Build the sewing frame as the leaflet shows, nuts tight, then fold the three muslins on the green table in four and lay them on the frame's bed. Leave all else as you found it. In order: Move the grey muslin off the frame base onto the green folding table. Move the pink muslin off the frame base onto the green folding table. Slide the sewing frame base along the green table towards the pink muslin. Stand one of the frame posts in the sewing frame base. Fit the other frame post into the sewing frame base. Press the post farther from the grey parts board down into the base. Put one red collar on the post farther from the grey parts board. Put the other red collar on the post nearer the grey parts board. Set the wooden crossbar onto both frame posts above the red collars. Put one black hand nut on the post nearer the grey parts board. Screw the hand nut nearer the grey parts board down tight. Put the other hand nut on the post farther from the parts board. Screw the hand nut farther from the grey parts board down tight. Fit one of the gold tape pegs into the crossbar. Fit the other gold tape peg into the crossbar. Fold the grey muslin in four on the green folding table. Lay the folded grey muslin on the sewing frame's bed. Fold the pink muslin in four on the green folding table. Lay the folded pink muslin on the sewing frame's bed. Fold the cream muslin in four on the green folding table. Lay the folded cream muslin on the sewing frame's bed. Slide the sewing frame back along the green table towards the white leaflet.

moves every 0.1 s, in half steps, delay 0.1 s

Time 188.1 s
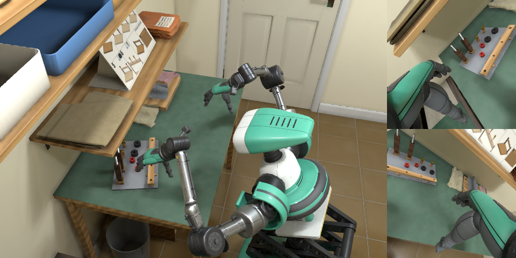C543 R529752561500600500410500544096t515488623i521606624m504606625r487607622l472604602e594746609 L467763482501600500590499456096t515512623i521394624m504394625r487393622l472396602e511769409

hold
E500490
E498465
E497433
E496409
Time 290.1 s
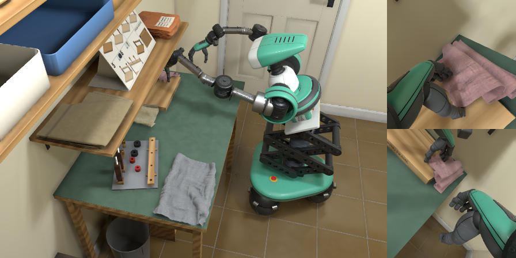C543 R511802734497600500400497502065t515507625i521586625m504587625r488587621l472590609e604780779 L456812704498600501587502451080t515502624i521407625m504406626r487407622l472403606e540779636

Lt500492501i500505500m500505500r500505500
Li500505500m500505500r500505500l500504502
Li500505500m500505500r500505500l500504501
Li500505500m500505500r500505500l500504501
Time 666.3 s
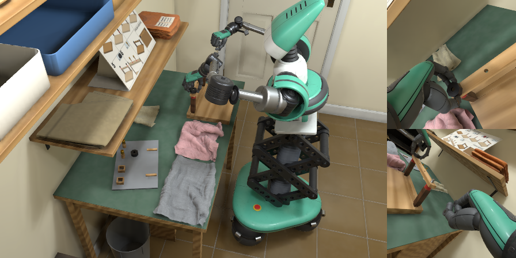C543 R535782728461586468432450447000t535565602i520542564m505540564r490538559l478537555e641762720 L502778629499600500594501465029t516478624i524433626m506433625r490457557l478458552e526711536

L500500500500542500500
L500500500500542500500
L502500500500540498500e504506473
L502500500500540498500
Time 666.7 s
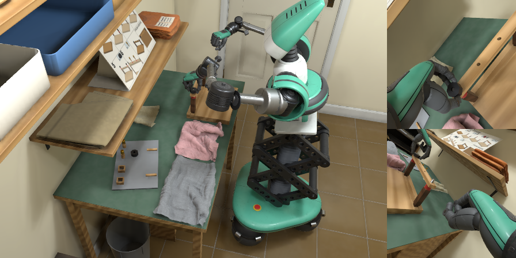C543 R535782728461586468432450447000t535565602i520542564m505540564r490538559l478537555e641762720 L502778629499600500580501440029t516478624i524433626m506433625r490457557l478458552e526714530

L500498500500540500500
L500500500500542500500
L500500500500542500500
L500500500500540500500
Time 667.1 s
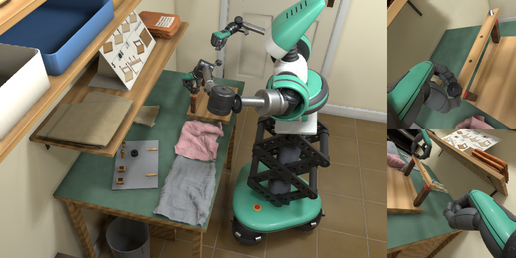C543 R535782728461586468432450447000t535565602i520542564m505540564r490538559l478537555e641762720 L502778629500600500559500419030t516478624i524433626m506433625r490457557l478458552e527715525

L500500500500540500500
L500498500500542500500
L500500500500542500500
L500500498500542500500
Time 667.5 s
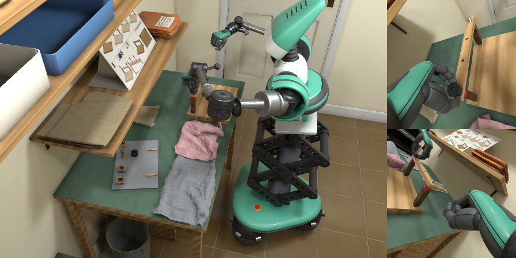C543 R535782728461586468432450447000t535565602i520542564m505540564r490538559l478537555e641762720 L502778629500600500533500406030t516478624i524433626m506433625r490457557l478458552e527719523

L500500498500542500500e495518505
L500500500500542500500
L500500500500540500500t499491499m500502500r499500501
L498500500500540500500
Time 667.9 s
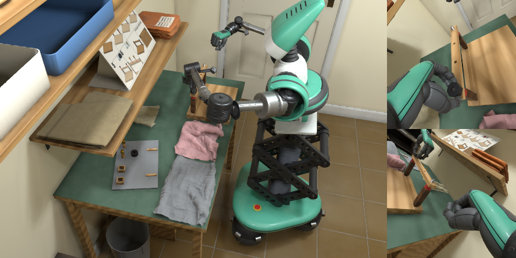C543 R535782728461586469432450447000t535565602i520542564m505540564r490538559l478537555e641762720 L502778629500600500504500400029t517478624i524433626m506433625r490457557l478458552e526723524

L498500500500542500500
L500500500500542500500
L500500500500542502500
L500500500498542502500
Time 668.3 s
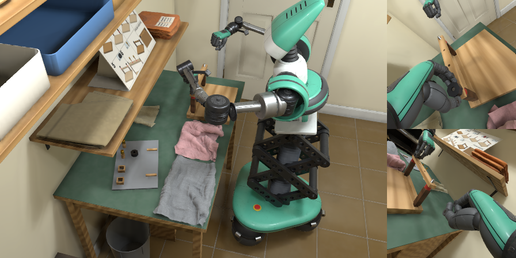C543 R535782728461586469432450447000t535565602i520542564m505540564r490538559l478537555e641762720 L502778629501600501475501403029t516477625i524433626m506433625r490457558l478458552e524729528

L500500500498532500500e494504525
L500500500500516500500
hold
hold
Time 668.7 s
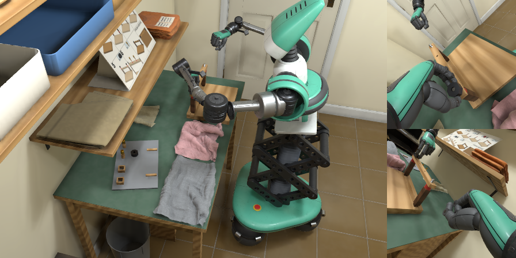C543 R535782728461586468432450447000t535565602i520542564m505540564r490538559l478537555e641762720 L502778630500600500458501409029t516477625i524433626m506433625r490457558l478458552e523730532

Lt499494499i499505499
Lt500498500i500502500m500501500
Lt500501500i500499500m500499500
Lt500501500i500499500m500498500
Lt500502500i500498500m500498500
Lt500502500i500497500m500497500
Lt500505500i500493500m500493500r500501501l500501501
Lt499508500i500490500m500490500r500500502l501502503
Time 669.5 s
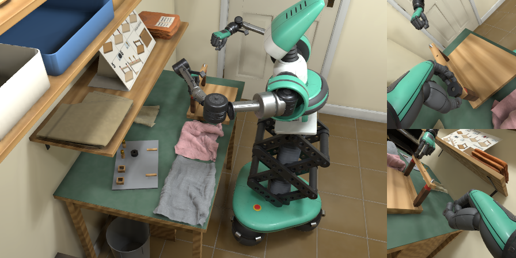C543 R535782728461586468432450447000t535565602i520542564m505540564r490538559l478537555e641762720 L502778629500600500458500409036t516480625i524429626m506430626r490457558l478458552e523730532

Lt499505500i499492500r501503504l500501502
Li499496499r501503504l501502503
Lr500502504l500501505
hold
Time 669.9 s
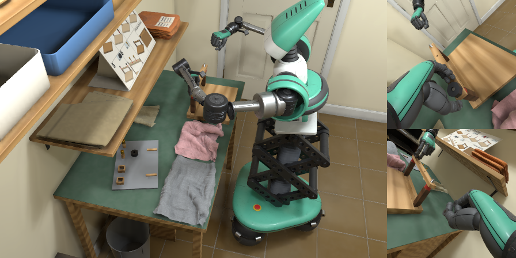C543 R535782728461586468432450447000t535565602i520542564m505540564r490538559l478537555e641762720 L502778629500600501458501409050t515486625i524421626m507421626r490461562l479461555e523730532

Lr500500502
Lr500500502
Ll501500501
Lr500499501
Lr500499501
L500500498500498500500
L500498498500484500500
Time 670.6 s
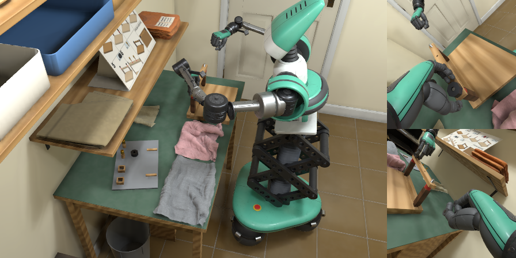C543 R535782728461586468432450447000t535565602i520542564m505540564r490538559l478537555e641762720 L502778630500600501458501409050t515486625i524421625m507421626r490460566l479461560e523730532

L500498500500468500500
L502498500500454500500
L502498500500444500500e511470470
L502498498500438500500
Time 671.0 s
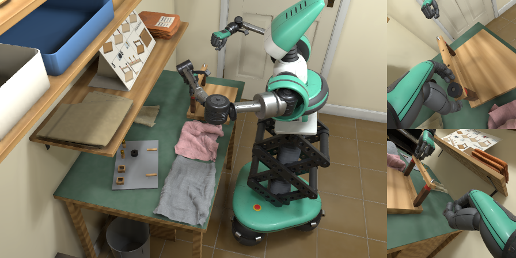C543 R535782728461586468432450447000t535565602i520542564m505540564r490538559l478537555e641762720 L502778629500600500482500402050t515486625i524421625m507420626r490460566l479461560e524729528

L502498500502432500500
L502500500502428500500
L502498500502424500500e512448498
L502498500500420500500
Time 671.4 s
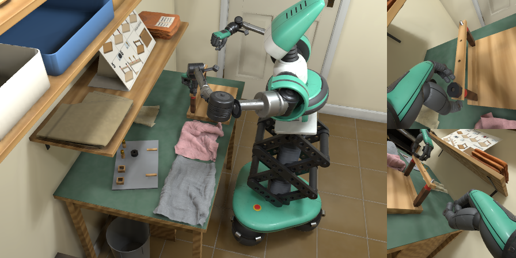C543 R535782728461586468432450447000t535565602i520542564m505540564r490538559l478537555e641762720 L502778629500600500530500405050t515486625i523421625m507420626r490460566l479461560e527721523

L502498502500418500500
L500500500500418500500e498470537
L500500500500418500500
L500500500500418500500e495474557
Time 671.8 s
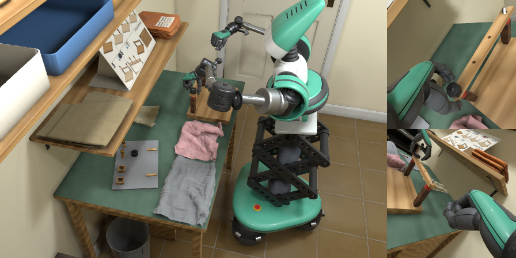C543 R535782728461586468432450447000t535565602i520542564m505540564r490538559l478537555e641762720 L502778629500600500577500436050t515486625i523421625m507420626r490460566l479461560e527712527

L500498500500420500500
L498498500500424500500
L500498500500428500500e498486567
L500500500500434500500
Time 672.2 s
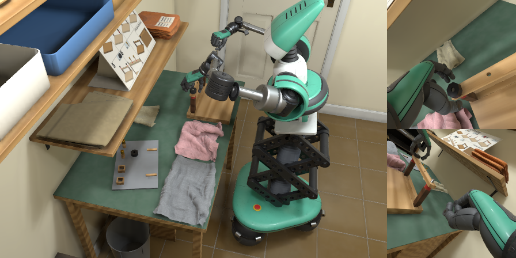C543 R535782728461586468432450447000t535565602i520542564m505540564r490538559l478537555e641762720 L502778629499600501599501486050t515486625i523421625m507420626r490460566l479461560e526708539

L502500500500440500500
L502500500500448498500
L500500498498456498500
L500500500498474500500
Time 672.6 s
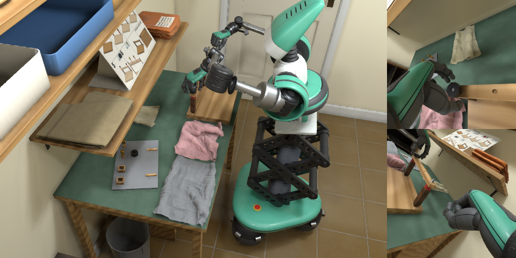C543 R535782728461586469432450447000t535565602i520542564m505540564r490538559l478537555e641762720 L502778629500600501596500527050t515486625i523421625m507420626r490460566l479461560e526708551

hold
hold
hold
Lt500495500i500505500m500506500
hold
